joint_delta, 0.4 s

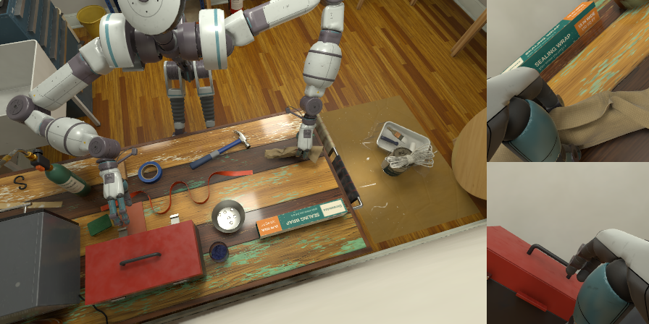R joints 82 62 -60 131 10 -58 68, 732 -185 213, 56 10 -82, 81 15 57, 90, tips 21 2 153, 30 113 155, 5 113 155. L joints 51 115 -67 126 15 -10 81, 439 565 44, 3 0 -100, -100 8 -3, 13, tips 21 -35 153, 30 -68 155, 6 -67 154. Torso joints 387. Base. Camera 1040 237 1192, -44 4 -90, 7 100 0

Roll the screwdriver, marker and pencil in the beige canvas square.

R500500500500500501500501t500500500i500500500m500500500 L479534530512524516502488t502482496i499513495m501506498 B500500500
